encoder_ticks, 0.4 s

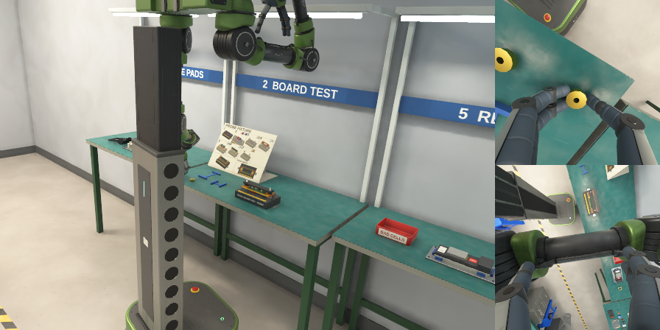R joints -2 77 129 -1 113 1, 266 -212 1620, 0 0 -100, 100 0 0, 126, tips 0 -75 146, 12 74 147, -12 74 147. L joints 45 -11 82 -42 -70 -85, 239 476 820, 0 0 -100, -58 81 0, 21, tips 0 20 145, 12 -19 146, -12 -18 145. Torso joints 823. Base. Camera -719 -1320 1572, 60 73 -32, 79 -61 6
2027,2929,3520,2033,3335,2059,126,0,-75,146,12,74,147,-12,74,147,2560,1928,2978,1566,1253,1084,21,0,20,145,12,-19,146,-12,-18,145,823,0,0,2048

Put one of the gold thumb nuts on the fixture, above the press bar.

2026,2929,3520,2033,3335,2059,126,0,-75,146,12,74,147,-12,74,147,2537,1892,3138,1593,1155,1010,6,0,14,143,12,-13,145,-12,-14,144,823,0,0,2048
